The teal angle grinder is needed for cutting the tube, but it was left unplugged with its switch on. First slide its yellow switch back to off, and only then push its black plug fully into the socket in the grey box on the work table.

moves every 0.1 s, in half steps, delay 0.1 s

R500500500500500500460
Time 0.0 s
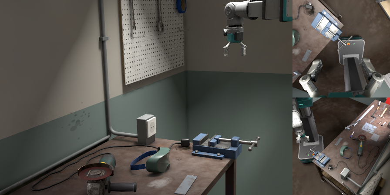C512 R593545673500600500596500528070e607496651

R488500494501496502460
R470500483502490503460
R445500469505482504460
R421500457506476505460
R409498450506472505460
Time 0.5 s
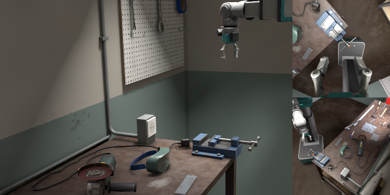C512 R584545668498600503593501538043e602496647

R408498449505472506461
R408498449506472508500
R409498450506472508500
R408498449506470508500
R408498449506472508500
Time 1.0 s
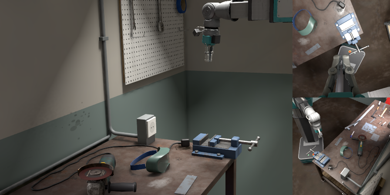C512 R559544653490599507579504561000e584496634

R406496450506474508500
R407496452506474508500
R409496450506474508500
R408498449504474509500
R408496449504474509500
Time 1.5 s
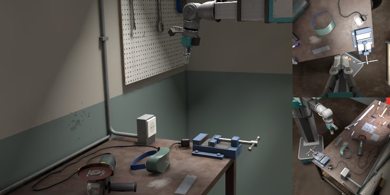C512 R534544639482598509561504579000e566496621

R408496449507474510500
R408494449507476510500
R408494449504476509500
R409494450504476509500
R407496452504478509500
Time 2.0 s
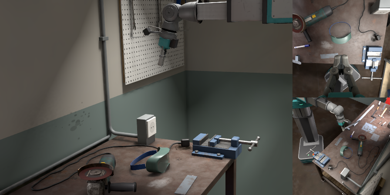C512 R508542624471595509540504591000e547496610

R408494449504478509500
R408494449506478508500
R408494449506480508500
R408494449504480509500
R409494450504482509500
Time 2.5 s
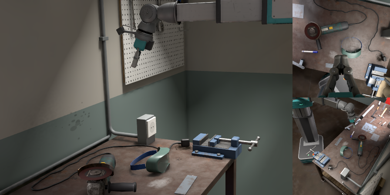C512 R483541610463593507521501598000e527496599

R409496450502484506500
R408498449501486504500
R408498449501490502500
R424500457500492500500
R447500469500494500500
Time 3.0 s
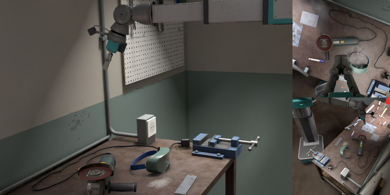C512 R458540595459591504508500600000e505496589

R474498485
R491498494
hold
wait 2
R500504500
R500512500e501514502
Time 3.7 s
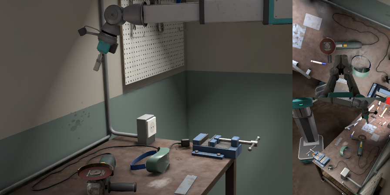C512 R453540592459591503506500600000e498496585

R500522500e501522502
R500528500e501528502
R500534500e501536502
R500542500e498540501
R500550500e497544502
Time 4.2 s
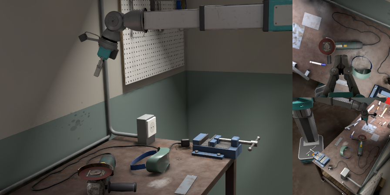C512 R453546592459591503506500600000e498502586

R500556500e494544502
R500554500e497544502
R500554500e498544501
R500554500e498544501
R500554500e498544501
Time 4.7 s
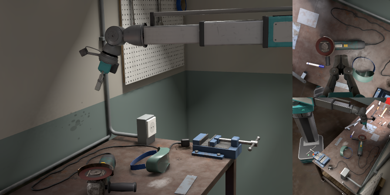C512 R453559592460592503506500600000e497515586

R500554500e501544502
R500552500e501544502
R500552500e501544502
R500552500e501544502
R500554500e498544501
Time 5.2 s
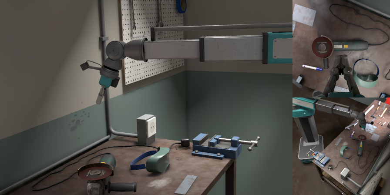C512 R453572592460592503506500600000e497527586

R502554499e498544501
R502554499e500544500
R500554500e498544501
R500554500e498544501
R500554500e500544503
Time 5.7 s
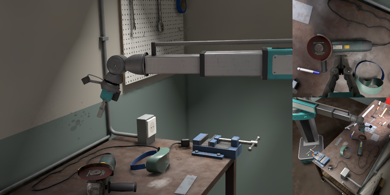C512 R453584592460592503506500600000e497540586

R500552500e500544503
R500554500e498544501
R500552500e498544501
R500552500e498544501
R500556500e498544501
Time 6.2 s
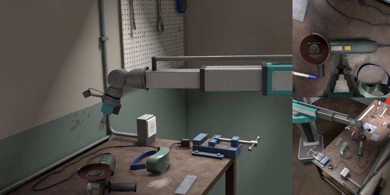C512 R453597592460592503506500600000e497552586

R500554500e498544501
R500554500e498544501
R500554500e501544502
R500552500e501544502
R500548500e503544500
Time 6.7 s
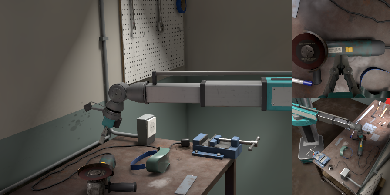C512 R453609592460592503506500600000e497565586

R500540500e506544501
R500530500e504532502
R502518499e501518502
R502506499
hold
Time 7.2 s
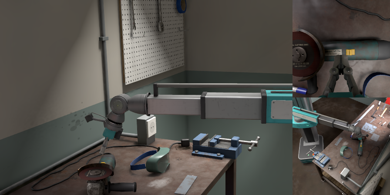C512 R453619592459591503506500600000e498574586

hold
hold
R500502500
R500512500e500514503
R500528500e500530503
R500542500e498540501
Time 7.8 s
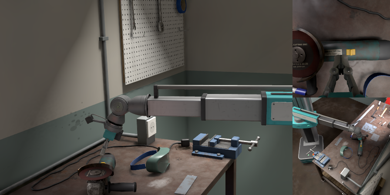C512 R453620592459591503506500600000e498575585

R500548500e498544501
R500542500e500542503
R500528500e501528502
hold
hold
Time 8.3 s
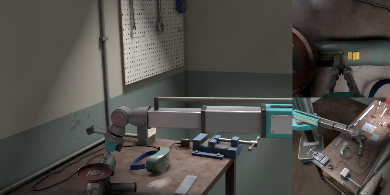C512 R453631592459591503506500600000e498586585

hold
hold
R494498509498500501500
R490498517500502503500
R493498518
R498500514
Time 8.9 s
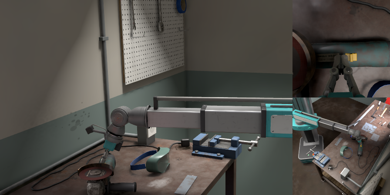C512 R452630594458591503507500600000e497586587

R501500514
R502500516
R501500512
R501500504
hold
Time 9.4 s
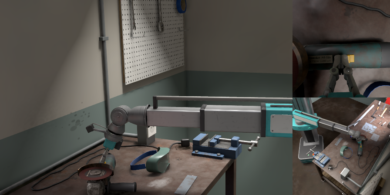C512 R452630597458591503507500600000e497586590

hold
R500494500
R500482500e501482502
R500466500e501468502
R500454500e503458500
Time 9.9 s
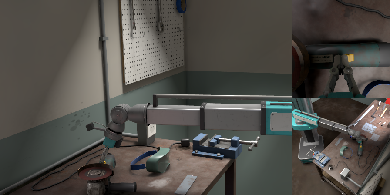C512 R452627597458590503507500600000e497584590

R500450500e503456500
R500456500e501458502
R500472500e500472503
R500490500
hold
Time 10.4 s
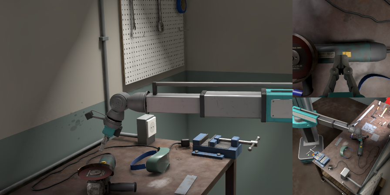C512 R452617597458590503507500600000e497573590

hold
hold
R516500515499508498540
R537500533499518498540
R556500553500526497540
R570500565500534497540
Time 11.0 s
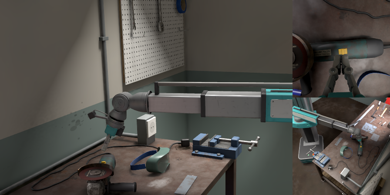C512 R455618601458591505514501599003e500573592

R576500573500538497540
R576500573500538497540
R575500571502538496533
R575500571503538498500
R574500570502538499500
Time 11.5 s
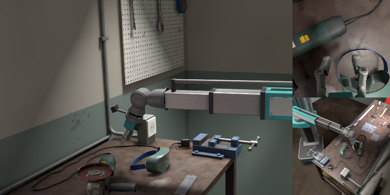C512 R475618620465592519546499589044e516573603

R574500570502536499500
R573498568504536499500
R573498568506538501500
R573496568504538502500
R573496568504538502500
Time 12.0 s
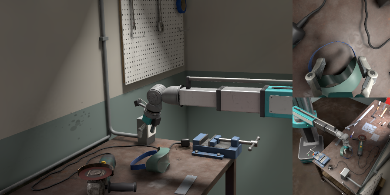C512 R495618640474591532574497567060e531573614

R571496567506536501500
R570496565506536501500
R570494568507538502500
R570492568507538502500
R570492565507536502500
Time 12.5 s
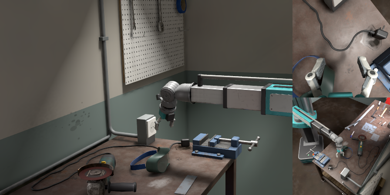C512 R515617659485589544593497537060e544573625

R571494567508536504500
R571494567508536504500
R568494562507532502500
R554494550504522502500
R538496534503512500500
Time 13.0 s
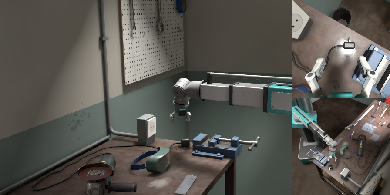C512 R534615678498586552600500504060e555574637

R517498517
hold
R500500500500500500500
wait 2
R499510498e500510500
R499526498e500526500
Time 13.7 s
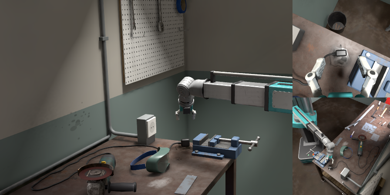C512 R539615682501585552600500499060e558573641

R500542500e500538503
R500552500e501544504
R500554500e499544506
R500550500e500544503
R500540500e500542497
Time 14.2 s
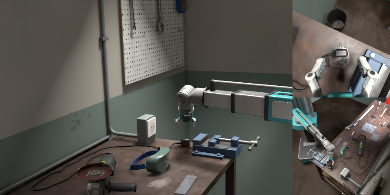C512 R539625682501586551600500499060e558583641

R500522500e500524497
hold
hold
hold
hold
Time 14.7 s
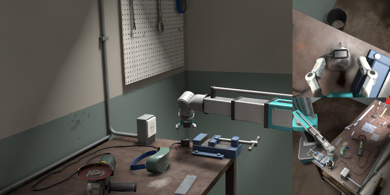C512 R539631682501585552600500499060e558589641

R498500497501500502494
R495498496501498502500
hold
hold
hold
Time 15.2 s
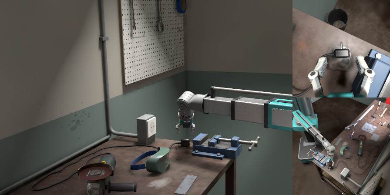C512 R538630682500585553600501500054e558589640

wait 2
R499506498
R499518498e500520500
R500534500e501532502
R501544502e501542502
R500546500e501544502
R500536500e502536499
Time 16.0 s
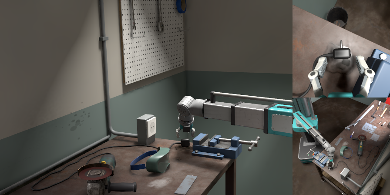C512 R538637682500585553600501500054e558595640

R500518500e502518499
hold
hold
hold
hold
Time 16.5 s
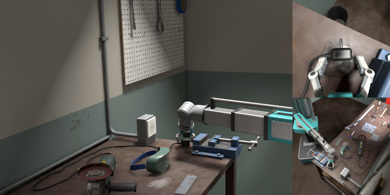C512 R538642682500585553600501500054e558600640

R500500500500500500460
R500500500500500500460
R500500500500500500460
R500500500500500500460
R500500500500500500460
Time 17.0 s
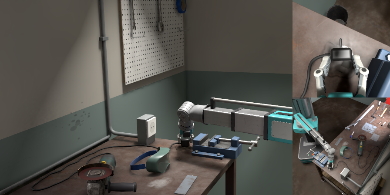C512 R538642682500585553600501500040e558600640

hold
hold
hold
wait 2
R500496500
R500486500e502486499
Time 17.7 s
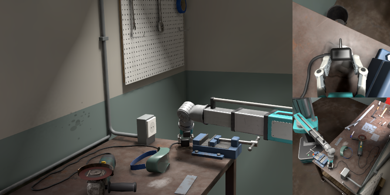C512 R538642682500585553600501500039e558600640

R502470499e502472499
R502462499e502464499
R500466500e502468499
R500482500e500482500
hold
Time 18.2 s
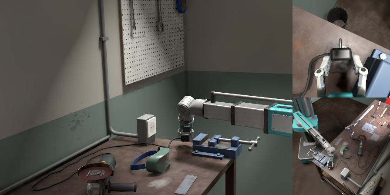C512 R538635682500585553600501500039e558593640

R500500500
hold
hold
R497500500500494493500
R496500501498488484500
R491500502497482472500
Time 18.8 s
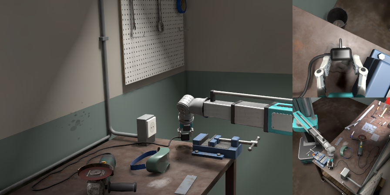C512 R538634682500585553600498502039e557593640

R490498503497476465500
R488498504494472462500
R490496503493474460500
R488494501492474462500
R488494501492474462500
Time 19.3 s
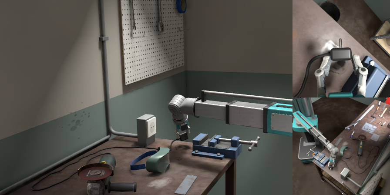C512 R535634683516584551592468524039e548593642

R490492503489474461500
R488490504489476461500
R488488504487476462500
R488488504486476461500
R488486504484478462500
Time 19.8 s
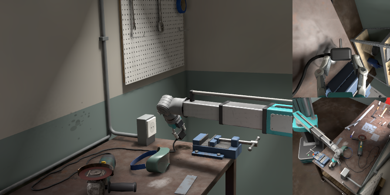C512 R532632683534580549566442548039e536593645

R487484502482480461500
R488482501482480461500
R487482502480480463500
R488480504477480462500
R488478504477482462500
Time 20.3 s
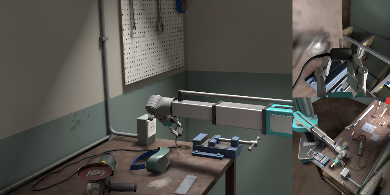C512 R528628684553572545531434568039e524593648

R487476502477484462500
R487476502475486463500
R490482503480490473500
R494488502487494482500
R498492501493498490500
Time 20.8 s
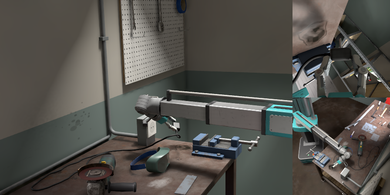C512 R525622685569561540500445584039e513593652

hold
hold
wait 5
R502504499
R502516499e500516497
R499532498e500532497
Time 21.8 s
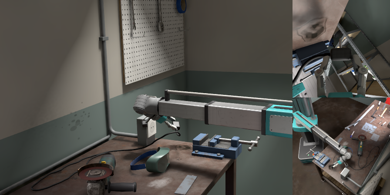C512 R525622685571559539497448585039e512593653

R499546498e500542500
R500554500e503544500
R501554502e504544502
R500552500e503544500
R500546500e499544498
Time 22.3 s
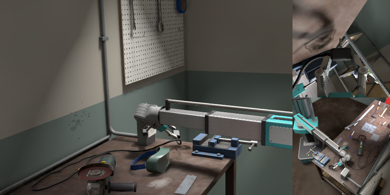C512 R525633685570560538497448586039e512604653

R500530500e498538497
hold
hold
R500500500
hold
